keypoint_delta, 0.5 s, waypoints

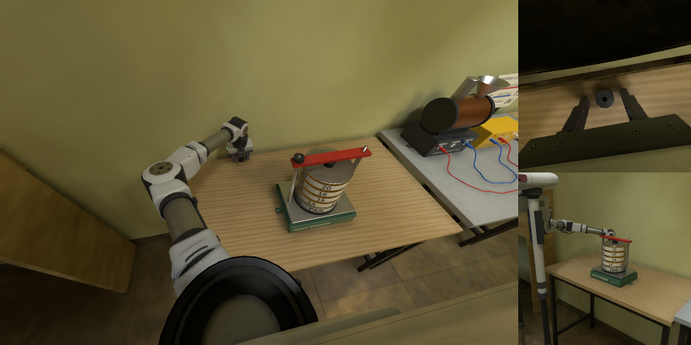R -90 659 642, -4 98 19, 97 -1 25, 56. Base. Camera 675, 0 77 64, 100 0 0

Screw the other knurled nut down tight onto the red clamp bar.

R500500500549500513450501487 B500500500
